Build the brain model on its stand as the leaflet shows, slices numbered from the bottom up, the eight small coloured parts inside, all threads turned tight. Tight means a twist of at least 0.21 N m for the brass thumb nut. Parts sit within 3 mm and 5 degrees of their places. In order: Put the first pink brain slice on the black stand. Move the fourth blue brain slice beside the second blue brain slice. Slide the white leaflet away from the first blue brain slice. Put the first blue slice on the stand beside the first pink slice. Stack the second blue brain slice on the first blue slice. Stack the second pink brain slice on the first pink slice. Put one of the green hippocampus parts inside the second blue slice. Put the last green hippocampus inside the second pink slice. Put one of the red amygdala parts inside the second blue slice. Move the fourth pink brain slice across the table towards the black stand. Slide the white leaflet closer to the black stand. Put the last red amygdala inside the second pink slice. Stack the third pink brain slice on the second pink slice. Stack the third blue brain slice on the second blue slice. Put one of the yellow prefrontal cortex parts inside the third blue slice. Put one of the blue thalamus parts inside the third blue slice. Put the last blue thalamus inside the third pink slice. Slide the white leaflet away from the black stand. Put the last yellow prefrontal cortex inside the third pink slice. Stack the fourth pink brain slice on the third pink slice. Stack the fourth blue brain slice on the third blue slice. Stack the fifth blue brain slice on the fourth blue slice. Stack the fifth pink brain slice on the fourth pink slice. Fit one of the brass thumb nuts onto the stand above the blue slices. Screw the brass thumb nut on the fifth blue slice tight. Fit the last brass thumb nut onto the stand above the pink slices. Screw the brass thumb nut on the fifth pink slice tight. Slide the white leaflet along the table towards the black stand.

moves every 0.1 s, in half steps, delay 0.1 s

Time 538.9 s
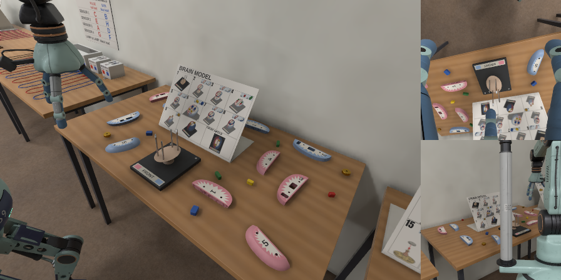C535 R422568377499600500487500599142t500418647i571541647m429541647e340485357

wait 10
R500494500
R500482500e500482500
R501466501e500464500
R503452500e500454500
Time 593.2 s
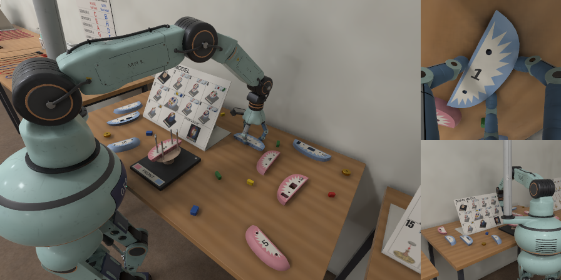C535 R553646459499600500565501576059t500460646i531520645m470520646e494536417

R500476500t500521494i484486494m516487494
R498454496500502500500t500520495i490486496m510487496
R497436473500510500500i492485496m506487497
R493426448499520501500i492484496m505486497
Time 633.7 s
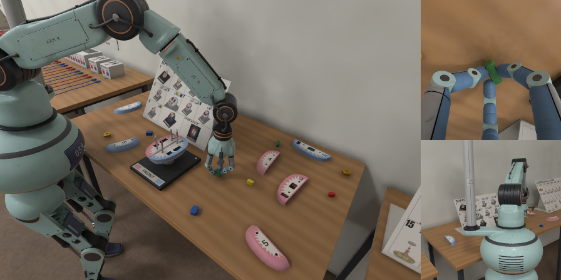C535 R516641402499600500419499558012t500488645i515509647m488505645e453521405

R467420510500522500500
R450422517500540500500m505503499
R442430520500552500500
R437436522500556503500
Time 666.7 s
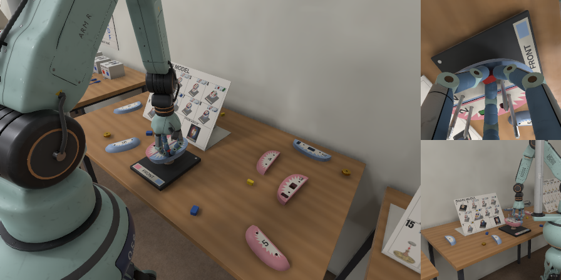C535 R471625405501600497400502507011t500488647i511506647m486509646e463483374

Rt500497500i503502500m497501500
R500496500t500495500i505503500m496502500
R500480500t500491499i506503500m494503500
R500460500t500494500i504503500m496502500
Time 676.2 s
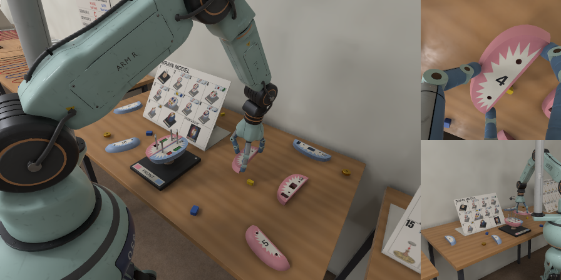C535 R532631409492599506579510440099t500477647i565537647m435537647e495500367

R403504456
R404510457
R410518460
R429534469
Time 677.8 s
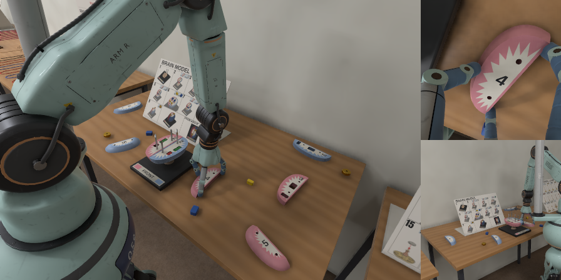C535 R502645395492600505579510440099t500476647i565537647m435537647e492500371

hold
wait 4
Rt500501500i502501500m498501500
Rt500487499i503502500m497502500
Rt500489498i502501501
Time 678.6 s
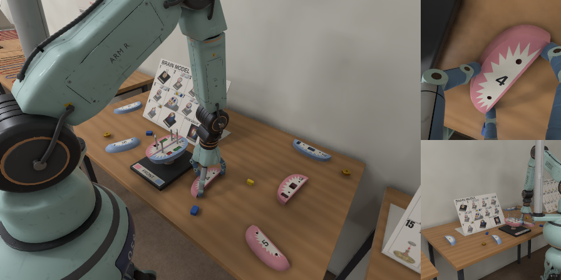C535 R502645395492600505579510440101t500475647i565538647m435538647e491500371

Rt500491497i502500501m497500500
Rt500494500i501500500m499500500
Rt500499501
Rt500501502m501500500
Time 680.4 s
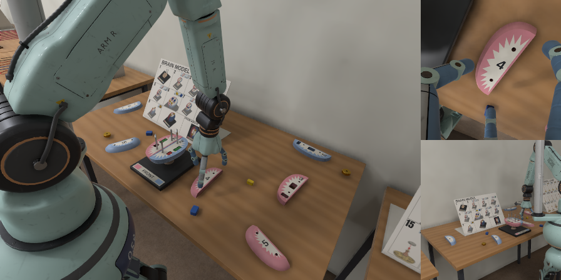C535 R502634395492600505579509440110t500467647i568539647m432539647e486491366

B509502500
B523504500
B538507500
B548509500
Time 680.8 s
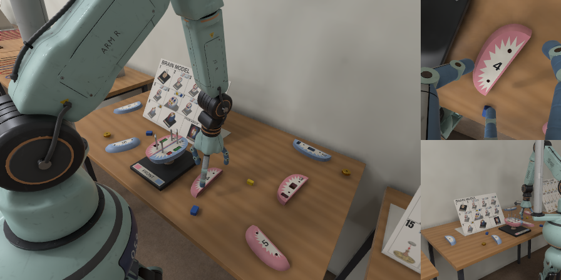C535 R505633396492600505579509440110t500467647i568539647m432539647e490491367

B551509500
B546508500
B534506500
B517504500
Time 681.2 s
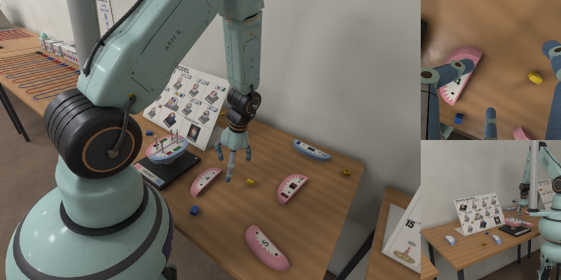C535 R527634403492600505579510440110t500467647i568539647m432539647e511491374

hold
hold
hold
hold
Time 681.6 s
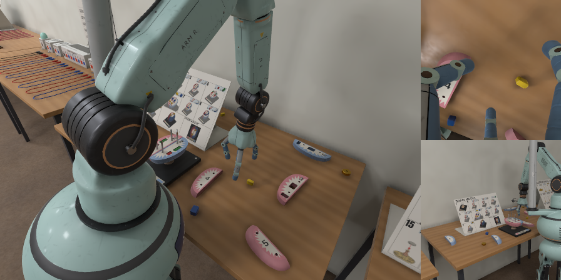C535 R530634405492600505579509440110t500467647i568539647m432539647e514491375

hold
hold
hold
R499494510505500507500t500497500i494497500m506497500
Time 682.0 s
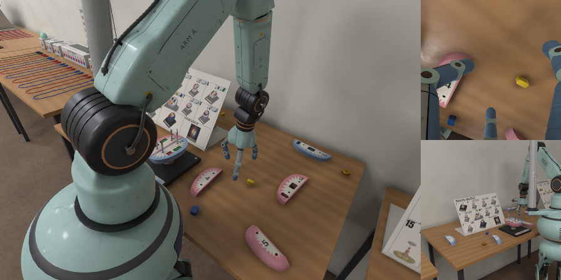C535 R530634405492600505579509440110t500467647i568539647m432539647e515491375

R498488523511500518500i490495500m510494500
R498484536520498529500i490495500m510494500
R497480545528498538500i491495500m510495500
R499476555535498548500i491495500m510495500
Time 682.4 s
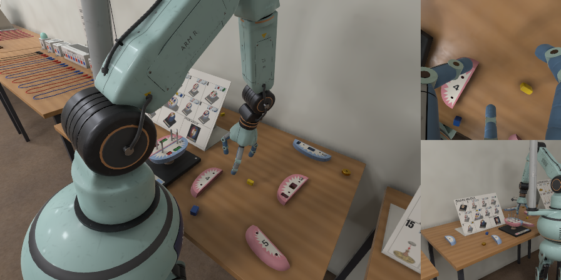C535 R529631411476596515577528442097t500464647i558534647m442533647e519493373

R498474560540498554500i491495500m510494500
R498474562543498557500i491495500m510494500
R496474561543498557500i491495500m510494500
R496474558543498557500i491494500m510494500
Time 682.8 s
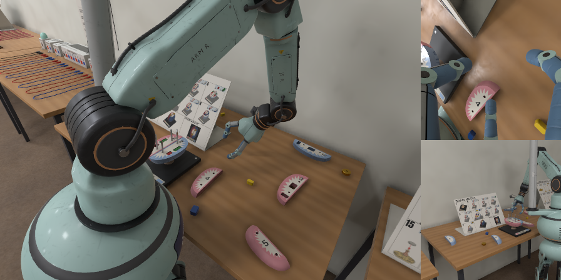C535 R528625423446577536562564455082t500464647i549529647m453527647e527502373

R496478555538498553500i490494500m510494500
R496482550534498546500i490494500m510494500
R495484541529500539500i490494500m505497500
R495486533521500530500i495497500m505497500
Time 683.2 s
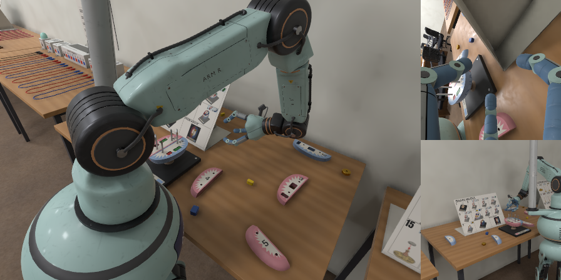C535 R526619435423539551532592477065t500464647i538522647m464521647e537521376

R496490526515500519500t500501500i499499500m501499500
R497496516508502509500t500505499i495498498m506497498
Rt500501500i498499500m501499500
Rt500499500i498499500
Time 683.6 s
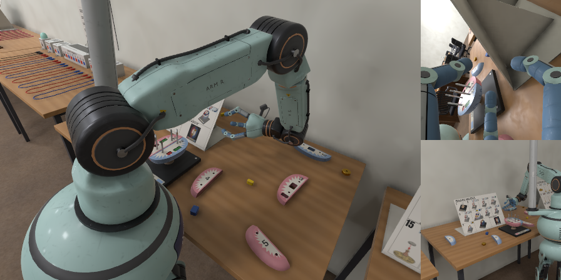C535 R526616441419521554518598488057t500465646i533519647m468518647e539529379

hold
R497500500
R487500512
R473500524
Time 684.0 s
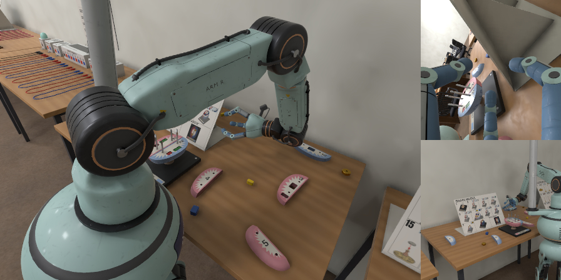C535 R525616441419521555517598488055t500464646i531518647m469518647e539529379

R464500532
R458500535
R457500536
R460500536
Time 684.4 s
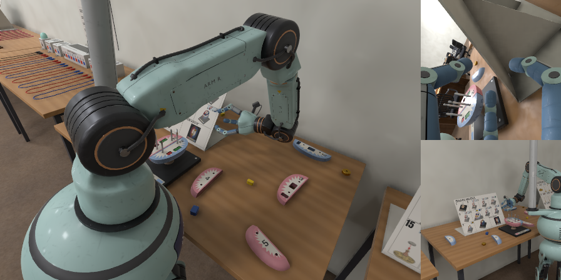C535 R518616448419521555517598488055t500464646i531518647m469518647e535528384

R468500527
R477500520
R488498511
hold
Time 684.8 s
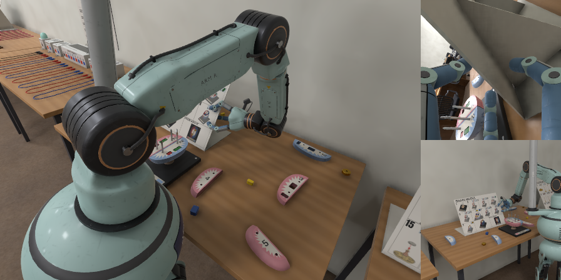C535 R510616454419521555517598488055t500464646i531518647m469518647e531527388

R500500500
hold
Rt500505500i495497500m505498500
hold
Rt500505500m505497500
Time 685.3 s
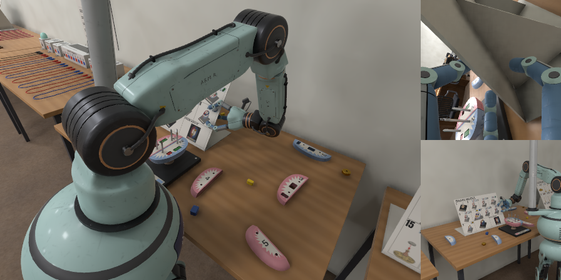C535 R510616454419521555517598488054t500465646i530518647m469517647e531527388

Rt500505500i495497500m505497500
Rt500505500i495497500m505497500
Rt500505500i495497500m505497500
Rt500505500i495497500m505497500
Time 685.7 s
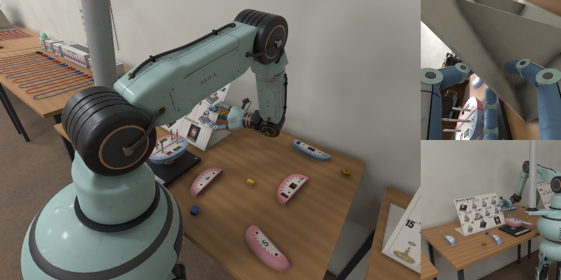C535 R510616454419521555517598488040t500472646i524514647m476514647e531527388

Rt500505500i495497500m505497500
Rt500505500i495497500m505497500
Rt500505500i495497500m505497500
Rt500505500i495497500m505497500
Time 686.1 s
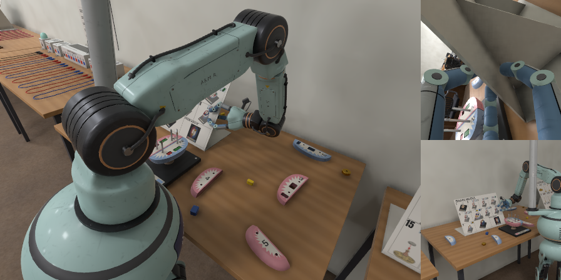C535 R510616454419521555517598488025t500479646i518510647m482510647e531527388

Rt500505500i495497499m505497499
Rt500505500i495497499m505497499
Rt500505500i495497500m505497500
Rt500505500m504498500
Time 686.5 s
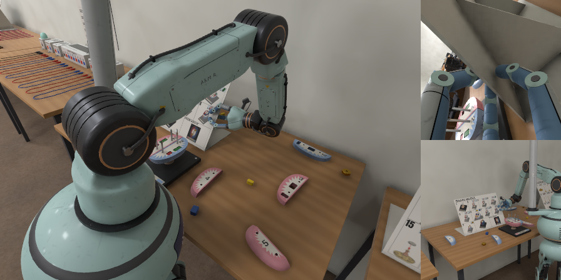C535 R510616454419521555517598488014t500484646i513507646m487508646e531527388

Rt500505500i496498500m504498500
Rt500505500i495497500m505497500
Rt500499500i499500500
Rt500499499i500500499m506497499
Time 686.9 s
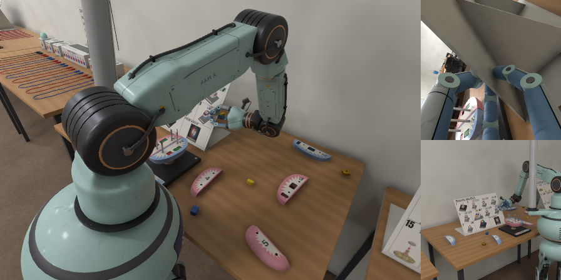C535 R510616454419521555517598488004t500490647i509506648m491505647e531527388

Rt500504499i495497497m504499498
Rt500508497i490494495m508497495
Rt500510496i486492493m511495493
Ri486492492m511494492
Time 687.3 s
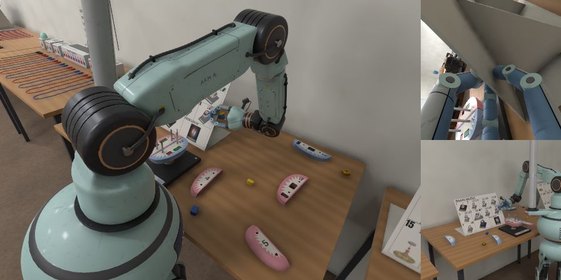C535 R510616454419521555517598488001t500492646i509505647m494502646e531527388

Rm511495493
R503500497
R515500486m510496494
R530500476
R541500467
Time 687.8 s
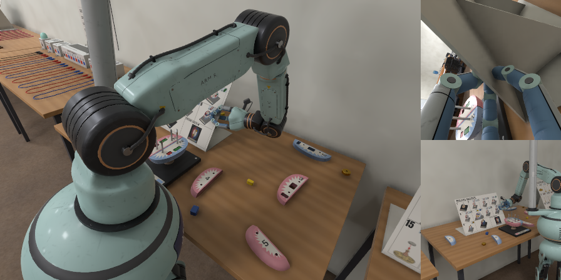C535 R512616452419521555517598488001t500492646i509505647m494502646e532527388

R543500461
R544500459
R546500461
R546500461
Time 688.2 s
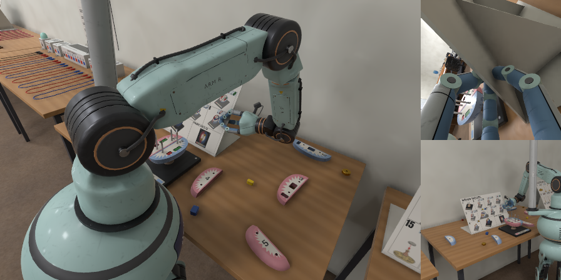C535 R523616443419521555517598488001t500492646i509505647m494502646e538529380

R546500461t500508496m510497495
R546500461
R544502459
R544502459
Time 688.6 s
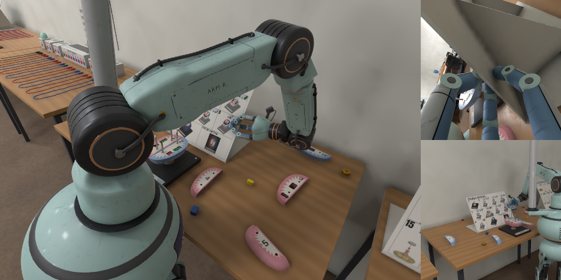C535 R531616436419521555517598488001t500492646i509505647m494502646e541530376

R547500459
R547500459
R546500461
R546502461i486493492m509498495
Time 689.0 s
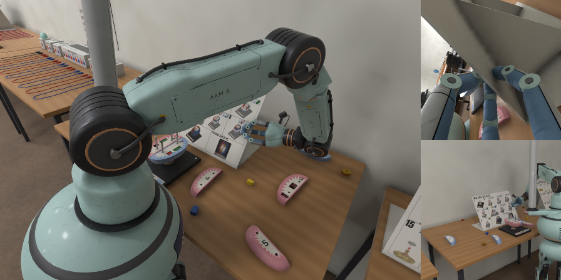C535 R541616427419521555517598488001t500492646i509505647m494502646e545533369

R545500462
R538500467
R530502473
R517502483
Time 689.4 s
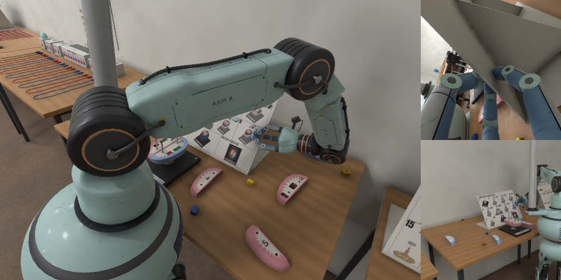C535 R550616420419521555517598488001t500492646i509505647m494502646e549537364

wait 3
Rt500504498i492496496m504499498
Rt500501500i499500500m501500500
Rt500498500i502501500m498501500
Rt500496500i504502500m496502500
Rt500489500i508505499m490507500
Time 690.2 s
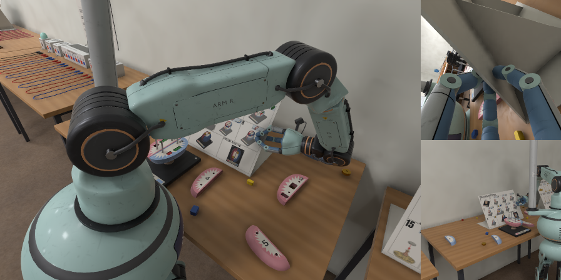C535 R552616418419521555517598488004t500490647i511506648m492503646e549538362

Rt500482499i515509499m482512500
Rt500483499i512507499m486510500
Rt500491500
hold
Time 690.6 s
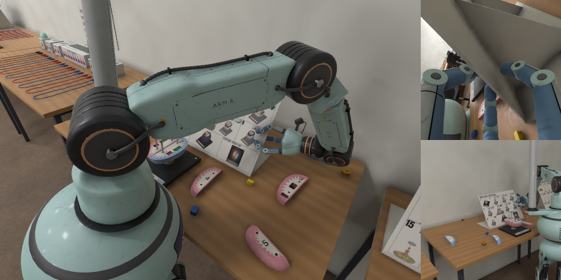C535 R552617418419521555517598488034t500474646i522512647m479512646e549538362

hold
R508500494
R523500480
R538500467
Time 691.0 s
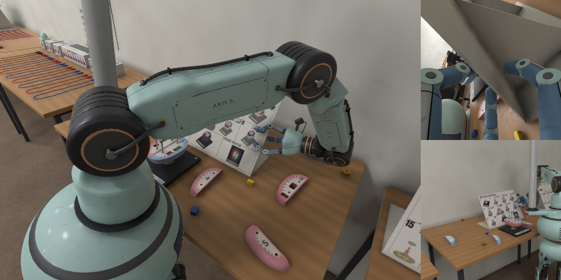C535 R553616417419521555517598488040t500472646i525514646m476514646e550539361

R551500455
R554500452
R550500456
R534500471
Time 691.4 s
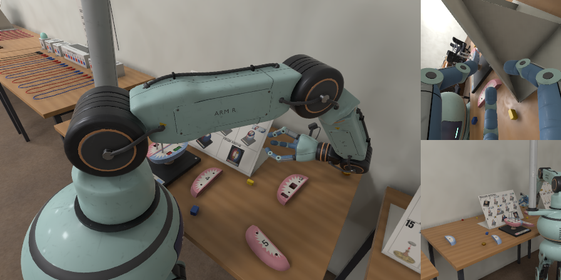C535 R562616409419521555517598488040t500472646i525514646m476514646e552544356

R515500486
R503500497
hold
hold
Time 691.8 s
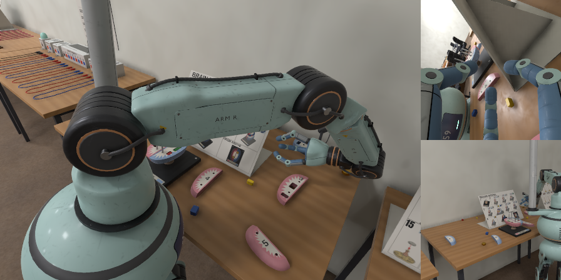C535 R567616405419521555517598488040t500472646i525514646m476514646e553547353

hold
R505480507t500505500i496498500m504497500
R512458513504498496500m508495500
R523444528513496482500t500505500m503498500
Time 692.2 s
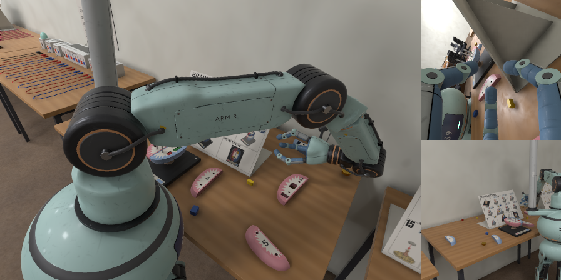C535 R568614406419521555518598489036t500474647i523513646m477513646e553547353

R532440542524494470500t500505500i496498500m504498500
R537440555534490456500t500504500i496498500m503499500
R534448558540486447500t500503500i496498500
R532454561542484441500t500503499i497498499m504498499
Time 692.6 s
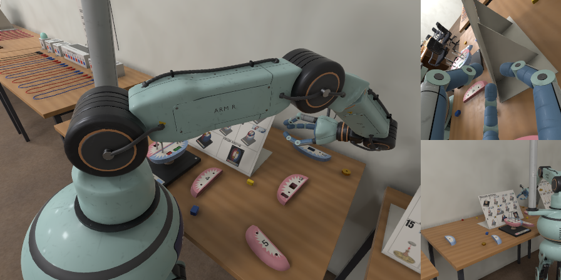C535 R575600417423533555548587514024t500480646i518511646m483510646e551539358

R527462559543480440500t500501500i500499500m500499500
R520466558543476437500t500504499i495497498m504497498
R516470557543474434500t500499500i501500500m499500500
R513472557542472433500i500500501m499501501
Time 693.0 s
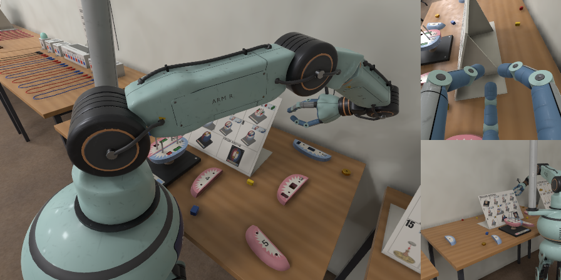C535 R580594429432547556572553544019t500483646i516509646m485508645e548534362

R509478556539468433500t500498501
R506480556536464433500
R502482558534462432500
R496484555533458430500
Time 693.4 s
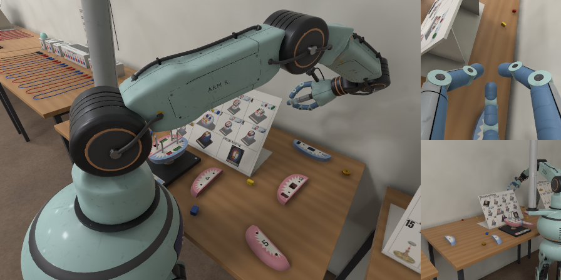C535 R582590441445562556571498571022t500481647i517509647m483510647e543525368

R493486553529456429500
R490488553524454431500
R487490553523452429500
R485492553519450431500
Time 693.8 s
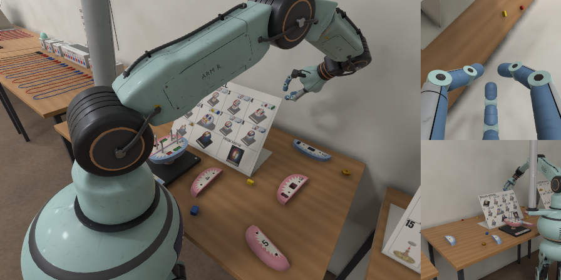C535 R580587454464575555523450583022t500481647i517509647m483510647e534512374

R482494553516448431500
R479498554513446431500
R476500551509446433500
R474500550505444432500
